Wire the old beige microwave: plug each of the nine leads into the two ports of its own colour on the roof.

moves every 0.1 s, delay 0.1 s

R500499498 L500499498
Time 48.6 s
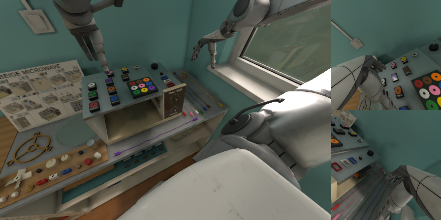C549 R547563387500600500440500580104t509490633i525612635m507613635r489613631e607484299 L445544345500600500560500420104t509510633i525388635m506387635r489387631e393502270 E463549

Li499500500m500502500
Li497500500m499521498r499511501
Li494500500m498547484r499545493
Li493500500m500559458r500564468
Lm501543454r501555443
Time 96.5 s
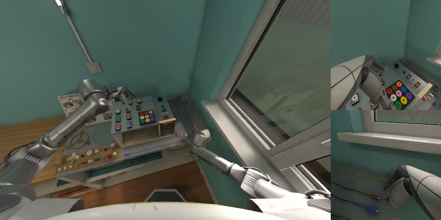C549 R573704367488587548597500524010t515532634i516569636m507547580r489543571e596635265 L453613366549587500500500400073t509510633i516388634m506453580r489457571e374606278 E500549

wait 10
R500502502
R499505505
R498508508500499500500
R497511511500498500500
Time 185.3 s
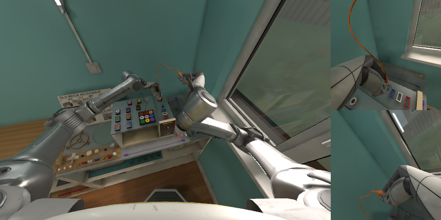C549 R520575362447530579582493557000t516538634i517561635m507548568r489547560e591617298 L486627389541588475450500414000t517459634i517437635m507452568r489453560e397593310 E500549

R493544470500504504500t502518494 L470504490500500500500t503472487
R492544470500504504500t502517494 L477503492t503472487
R493544473500504504500t502515496i502486495e492529453 L485501495t503472487
R490545481497503502500t502517495i503484494e487526455 L495500497500500500500t503472487
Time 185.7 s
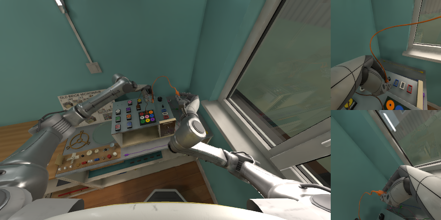C549 R517594350451527583586498552000t516538634i517561635m507548568r489547560e585634277 L476628386542588476450500413000t517459634i517437635m507452568r489453560e390593306 E500549

R487545488495502499500t502515496i502486495e487517467 L499500498t503472487
R483545494492501497500t502509497i502491497e488509482 Lt503472487
R480546499490500495500t501507497i501492497e487506492 Lt503472487
R480544502490500494500t501508497i501491497e485504497 Lt503472487
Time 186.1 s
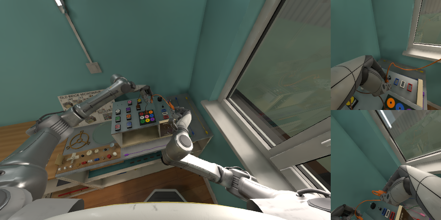C549 R510614348454538580587500550001t516538635i518561635m507548568r489547560e579639267 L476629386542588476450500413000t517459634i517437635m507452568r489453560e389593305 E500549

R481540502490500494500t502511497i502489496e485503499 Lt503472487
R486530501492500496500t502513497i502488496e488502500 Lt503472487
R492519500495499498500t502515496i502487495 Lt503472487
R497509499497499499500t502513496i502488496 Lt503472487
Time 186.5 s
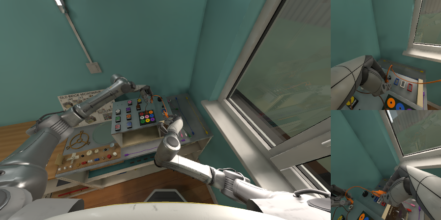C549 R504628348456549576587500550000t516538635i517561635m507548568r489547560e574640265 L476629386542588476450500413000t517459634i517437635m507452568r489453560e389593305 E500549

Rt501508498i501492498 Lt503472487
Rm500500501 Lt503472487
Ri501492497r500499501 Lt503472487
L501499499t503472487
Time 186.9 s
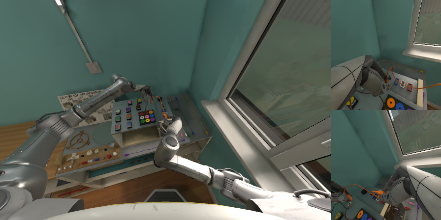C549 R503629348456550575586500550001t516538635i517561636m507548568r489547560e574641265 L476629386542588476450500413000t517459634i517437635m507452568r489453560e389593305 E500549

Lt503472487
R502499499 L502499499t503472487
Lt503472487
L502499499t503472487
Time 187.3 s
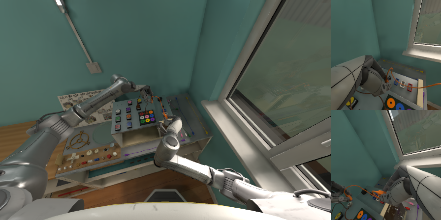C549 R503629348456550575586500550001t516538635i517561635m507548568r489546561e574640265 L476629386542588476450500413000t517459634i517437635m507452568r489453560e389594305 E500549

Lt503472487
R501499499 L501499499t503473487
Lt503473487
L500501497t503473488
L498504494501500499500t503473488
L496510490502500499500t503473488
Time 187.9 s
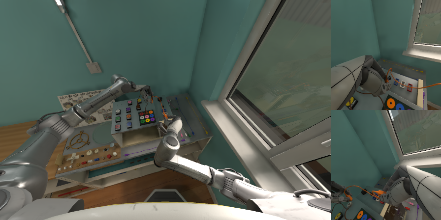C549 R503629348456550575586500550001t516538635i517561635m507548568r489546561e574640265 L476629386542588476450500413000t517459633i517437635m507452568r489453560e389594304 E500549

L494517487503500498500t503472488
L494523487504500498500t503472488
L496526491t503472488
L498525495t503472487
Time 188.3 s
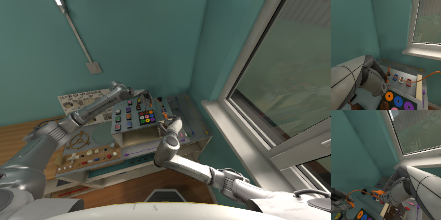C549 R504629348456550575586500550001t516538635i517561635m507548568r489546561e574640266 L473639381544588480450505414000t517459634i517437635m507452568r489453560e387600298 E500549

L501520498t503472487
L502515498t503472487
L501511498t503472487
L500507498t503471487
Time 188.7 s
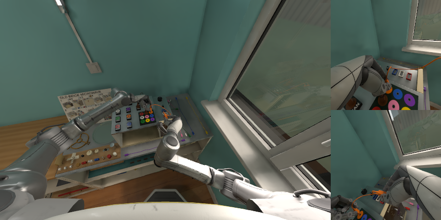C549 R503629348456550575586500550001t516538635i517561635m507548568r489546561e574640265 L473646381544587480450505414000t517459634i517437635m507452568r489453560e388603296 E500549

L500506498t503471487
L500506499t503471487
Lt503472487
Lt503472487
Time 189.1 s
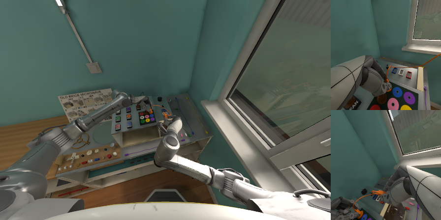C549 R503629349456550575586500550001t516538635i517561635m507548568r489546561e574641266 L473647381544587480450506414000t517459634i517437635m507451568r489453560e388604297 E500549

Lt503472487
Lt503472487
L500504499t503472487
L500507498t503472487
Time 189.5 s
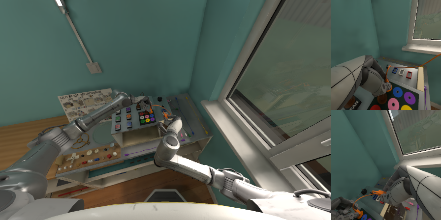C549 R503629349456550575586500550001t516538635i517561635m507548568r489546561e574641266 L473647381544587480450506414000t517458633i517437635m507451568r489453560e388604297 E500549

L500510498t503472487
L500512498t503472487
L500509498t503472487
L500509498t503472487
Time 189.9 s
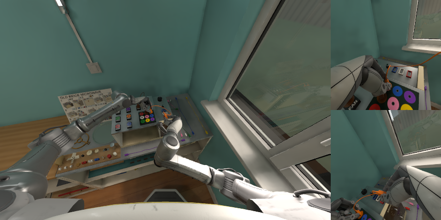C548 R503629349456550575586500550001t516538635i517561635m507548568r489546561e574641267 L473649382544587481450506414000t517458633i517437635m507451568r489453560e388604297 E500549

L500507499t503472487
L500502500t503472487
L501499500t503472487i505529486
L501497500t503472487
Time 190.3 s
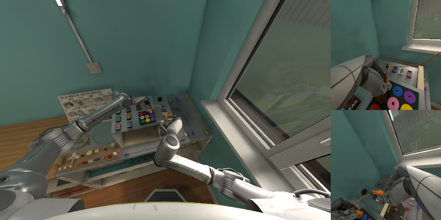C549 R503629349456550575586500550001t516538635i517561635m507548568r489546561e574640266 L473648381544587480450505414000t517459633i518437635m507451568r489453560e388604297 E500549

L501496500t503471487
L501496500501500500500t503471487i504529486
Lt503471487
Lt503471487
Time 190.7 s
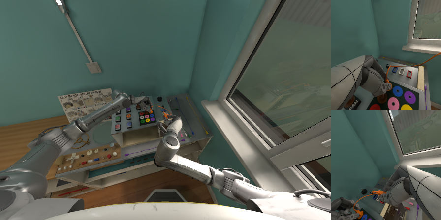C549 R504629349456550575586500550001t516538635i517561635m507548568r489546561e574640266 L473648381544588480450505413000t517459634i518437635m507451568r489453560e388604296 E500549

Lt503471487
Lt503475489i504525488m500500501r500500501
L501498500t500491496i501510496m500501505r500502504
Lt498509500i499492500m500502510r500503507
L501499499t497516501i499486501m500501507r500501506
Lt497517501i499484501m500500504r500501506
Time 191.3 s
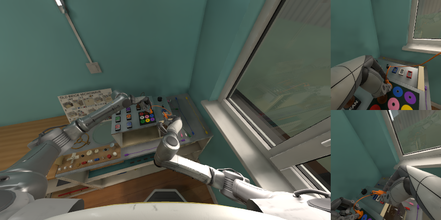C549 R503629348456550575586500550001t516538635i517561635m507548568r489546561e574640266 L473648381544588481450506414007t516466634i517432635m507453576r489456567e388604296 E500549

Lt498511500i499490500m499500503r500501505
L500496499t500503500i500497500
L501490499i500501500
R500499499501501500500 L501481499m500500502
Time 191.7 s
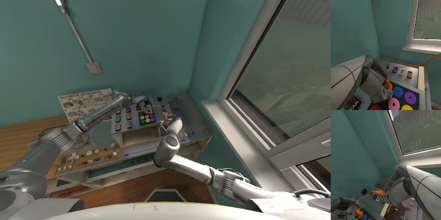C549 R504629348456550575586500550001t516538635i517561635m507548568r489546561e574640265 L473646381544588481450506413022t514476634i517422635m506454579r489457571e388603296 E500549

R499499498503501500500 L501472498
R497498498506502500500 L501469497499499500500
R494498498509503499500 L501470494496497500500
R491498498511503499500 L501475490493494499500
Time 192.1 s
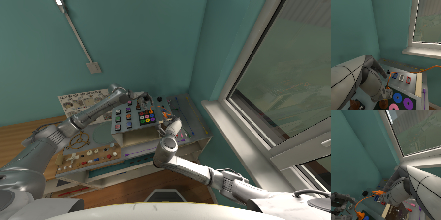C549 R502628348459544580588496547001t516538635i517561635m507548568r489546561e573641265 L473635380545587479452504412021t514476634i517423636m507454580r489457571e385599298 E500549

R490498499512504499500 L501481486490491499500e493492500
R490498499513504500500 L502486483487490498500
R490498498513504500500e492498507 L502487482486489498500
R491498498511503499500 L502488481486488498500
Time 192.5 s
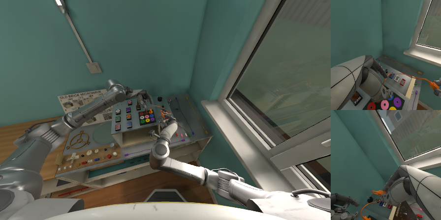C549 R498627349465529589590487540001t516538635i517561635m507548568r489546561e569641266 L473628373550582472465489407021t514476634i517423636m507454580r489457571e382597296 E500549

R495498499508502500500t502509497i501493498 L502488480486488499500
R498499499504501500500 L502488480486488498500
L502488480486488498500
L502488480486488498500
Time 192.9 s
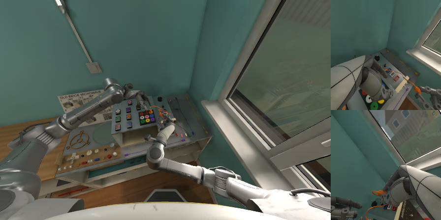C549 R496626349467523591591483538001t517538634i517562636m507548568r489546561e567641267 L474623365558574466482471406021t514476634i517423636m507454580r489457571e380596294 E500549

L502488480486488499500
L503488480485488499500
L503489480485488498500
L504492483486489498500
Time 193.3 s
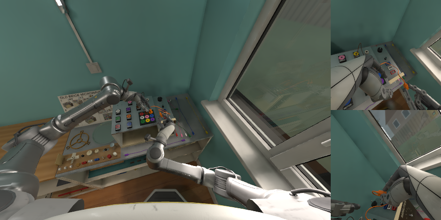C549 R496626349466523591591483538001t517538634i517562636m507548568r489546561e567641268 L475618357567565463498451413021t514476634i517423636m507454580r489457571e378596293 E500549

R501499499 L507497487486489498500
R501499499501500500500 L511504493486489499500
L515510499487489499500
L516511502489490499500
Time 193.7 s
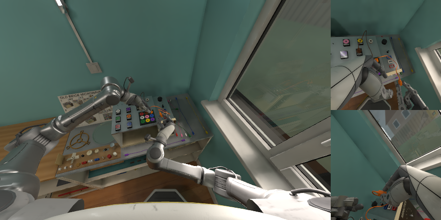C549 R496626349467522592591483537001t517538634i517562636m507548568r489546561e568641268 L479619354575555463511435425021t514476634i517423636m507454580r489457571e381598294 E500549

L512509502492493499500
L507505500
L503501499499499500500
hold
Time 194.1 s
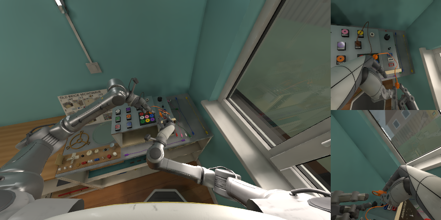C549 R496626349467522592591483538001t517538634i517562636m507548568r489546561e567641268 L482621355578552464515429431021t514476634i517423636m507454580r489457571e383600295 E500549

hold
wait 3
R502500499
hold
hold
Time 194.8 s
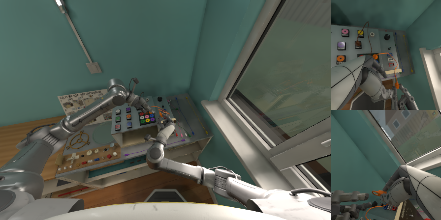C549 R496627349466522592591483538001t517538634i517562636m507548568r489546561e568641268 L482621355578552464515429431021t514476634i517423636m507454580r489457571e383600295 E500549

R501499499
hold
Lt501498500i500502500
L504500498t501495500i500505500
L508502497500499500500t501492498i501508498m500499499r500500499
L514504497500499499500t500499500i499501500m500499500r500499500
L519505497501499499500t500499500i500501500
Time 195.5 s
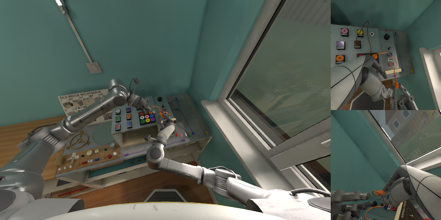C549 R496627349467522592591483538001t517538634i517562636m507548568r489546561e568641268 L484622355578551464515429431013t515470634i517428635m507453579r489457571e385601296 E500549

L520505497t501489498i501511498m500500499r500500499
L518504497501499500500t500501500i500501500m500500501r500501500
L512502498t500494499i500506499m500501500
L508501498500499500500t499506501i499494501m500500501r500500501
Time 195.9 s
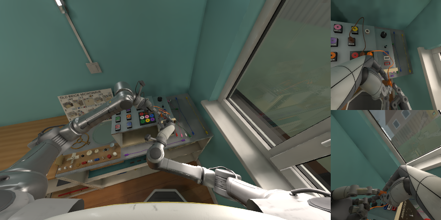C549 R496627349467522592591483537001t517538634i517562636m507548568r489546561e567641268 L492624354579551465515430431008t516467633i517432634m507453580r489457571e389604297 E500549

hold
Rt501507498i501491497
hold
hold
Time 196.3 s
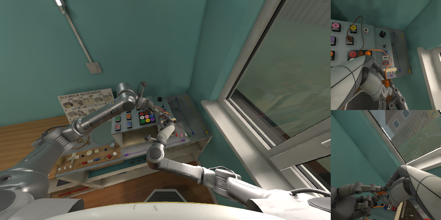C549 R496627349466522592591483538001t516538634i517562636m507548568r489546561e567641268 L493625354579551466516429431013t515470634i517428635m507453580r489457572e390605297 E500549

Lt500498500
Lt501495500i500503500
hold
Li500503500
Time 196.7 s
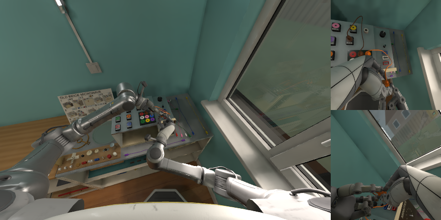C549 R496627349466522592591483538001t516538634i517562635m507548568r489546561e567641268 L493625354579551466516429431009t516467634i517430635m507453580r489457572e390605297 E500549

Lt501497500i500503500
Li500503500
Lt501497500i500504500
Lt500497500i500504500
Li500504500
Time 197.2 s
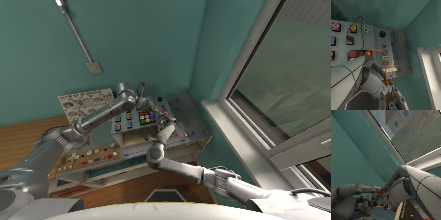C549 R496627349467522592591483538001t516538634i517562635m507548568r489546561e567641268 L493625354579551466516429431004t516464634i517434635m507453580r489457572e390605297 E500549

Lt500502500i500504500
Lt500501500i500501500
Lt501489496i502510496m500500499r500500498
Lt503477492i504520491m500500496r500500497
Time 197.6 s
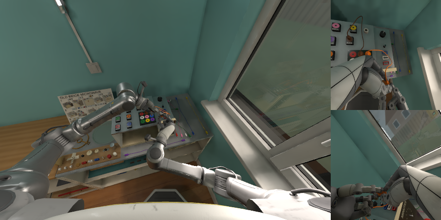C549 R496627349467522592591483538001t516538634i517562635m507548568r489546561e567641268 L493625354579551466516429431003t516464634i517437635m507453580r489457572e390605297 E500549

Lt503470487i505527486r500500497
Lt503471488i504526487m500500497r500500497
Lt503472488m500500497r500500497
Lt503472488m500500497r500500497
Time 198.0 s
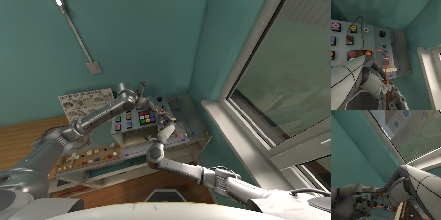C549 R496627349467522592591483537001t516538634i517562635m507548568r489546561e567641268 L493625354579551466516429431000t517461633i519439634m507453576r489457568e390605297 E500549

Lt503472488m500500497r500500497
Lt503472488m500500497r500499497
Lt503472488m500500497r500499497
Lt503472488m500500497r500499497
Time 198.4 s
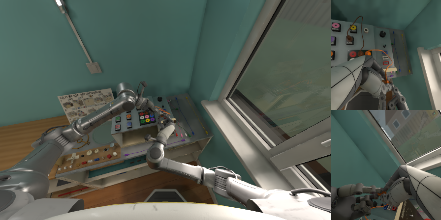C549 R496627349467522592591483537001t516538634i517562635m507548568r489546561e567641268 L493625354579551466516429431000t517461633i519439634m507453572r489456563e390605297 E500549

Lt503472488m500500497
Lt503472488m500499497r500499498
Rt501506499i501494498 Lt503472488
Rt500502499i500498499 Lt504472488r500498499
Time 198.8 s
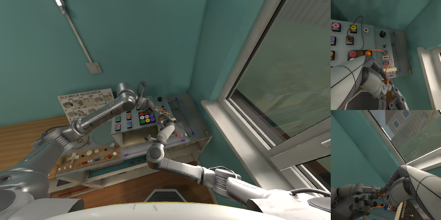C549 R496627349467522592591483537001t516538635i517562635m507548568r489546561e567641268 L493625354579551466516429431000t517461633i519439634m507452568r489455561e390605297 E500549

Rt500500499i500501500 Lt504472488
Rt500499500 Lt504472488
Ri500501500 Lt504472488
Rt500499500i500501500 Lt504472488
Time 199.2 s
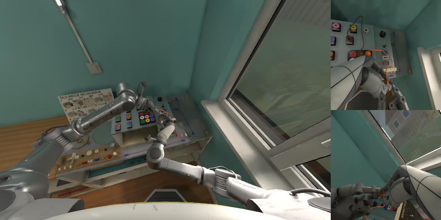C549 R496626349467522592591483538003t516536634i517563636m507548569r489546561e567641268 L493625354579551466516429431000t517461633i519439634m507452568r489453560e390605297 E500549

Rt500497500i500503500 Lt504472488
Rt499495500i499506500m500500502r500499503 Lt504472488
Ri499505500m500497505r500499506 Lt504472488
Rm500499508r500499506
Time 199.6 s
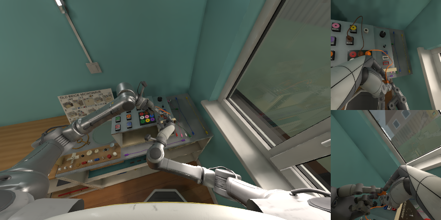C549 R496627349466522592591483538009t516533635i517567636m507548570r489545562e567641268 L493625354579551466516429431000t517461633i519439634m507452568r489453560e390605297 E500549

Rm500500504r500499506
Rm500500502r500499505
Rm499500502
R501499498r500499502
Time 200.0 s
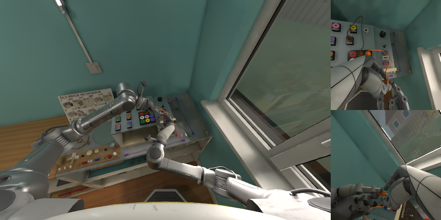C549 R496627349466522592591483538011t515531635i516570636m507547575r489544570e567641268 L493625354579551466516429431000t517461633i519439634m507452568r489453560e390605297 E500549

R502499497m500500502
R503498493m500500502
R505497489499500500500m500500502 L499499498501501500500
R508496487497499500500m500500502 L494497497504502501500
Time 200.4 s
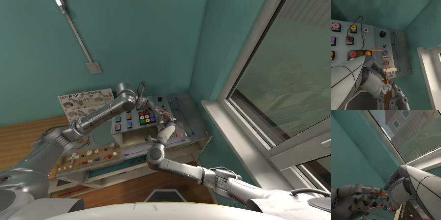C549 R496626347467523591591483538011t515531635i516570636m507546578r489543571e568641266 L493625354579551466516429431000t517461633i519439634m507452568r489453560e390605297 E500549

R510497489494498501500m500501502 L489495495508504503500
R511500494490497501500 L487492494511506504500
R513502499486496501500e510500498 L487491494514508505500
R514503502484495501500e511499501 L489489496515508506500
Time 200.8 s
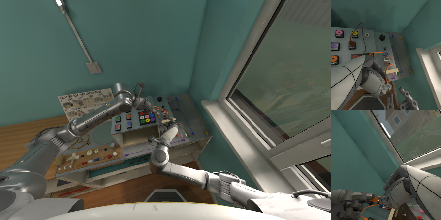C549 R500626344463533587590488543011t515531635i516570636m507547580r489543571e572642263 L487623353574559468513440421000t517461633i519439634m507452568r489453560e385602295 E500549

R513503503485495501500 L493488497515508506500
R510502502488496501500t500501500 L496487497515508506500
R506502500492498501500 L496487496515509506500
R503500499497499500500 L495488496515509506500
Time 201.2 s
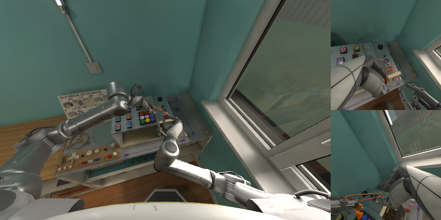C549 R504628345457548576587499550011t515532635i516570636m507547580r489543571e575641262 L484618352565572474508460409000t517461633i519439634m507452568r489453560e381599294 E500549

R501499499 L494488496515509505500
R501499499500500500500 L494488497515508505500
L495488497515508505500
L496488496514508506500
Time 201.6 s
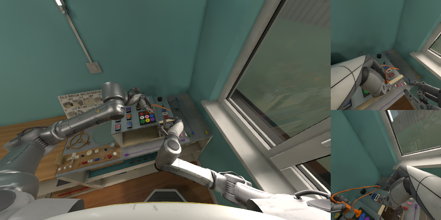C549 R505629345456550575586500550010t515532635i516570636m507547580r489543571e575641262 L481614351556582484498482402000t517461633i519439634m507452568r489453560e377596292 E500549

L496489496513507505500
L497492497510506504500
L498495497507504503500t507472488i503525488
hold
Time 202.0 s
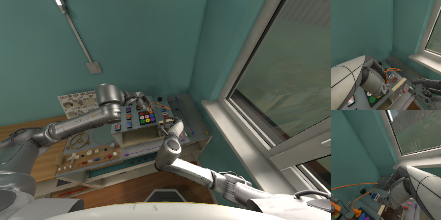C549 R505629345456550575586500550010t515532635i516570636m507547580r489543571e575641263 L478610351548587493489498401000t517461633i519439634m507452568r489453560e375594291 E500549

Lt507472488
Lt507472488
Lt507473488
Lt507473488
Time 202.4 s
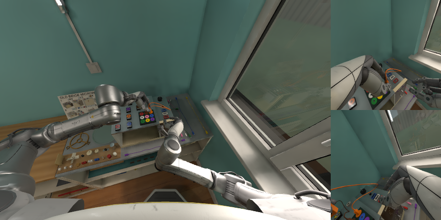C549 R505629345456550575586500550010t515532635i516570636m507547580r489543571e575641262 L478610351548588494488500401000t517460633i518439635m507452568r489453560e375594290 E500549

R501500499 L500499500t507473488
R504506500499501499500 L496501506t507473488
R509514501497502499500 L491503514501501500500t507473488
R515526502494503498500e508500495 L484507526
R519536502492504497500e510500494 L477510537501501501500
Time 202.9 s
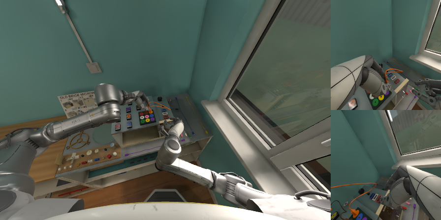C549 R507633346458553574587501549010t515532635i516570636m507547580r489543571e577642261 L475611355548588494487501401000t517460633i518439635m507452568r489453560e373593290 E500549

R522542503491505496500e508500492 L473512543502501501500
R524544504490506496500e507500491 L471513544
R524544503490506496500e505500493 L471513544502500501500
R524545503490506496500e504501495 L471512545502501501500
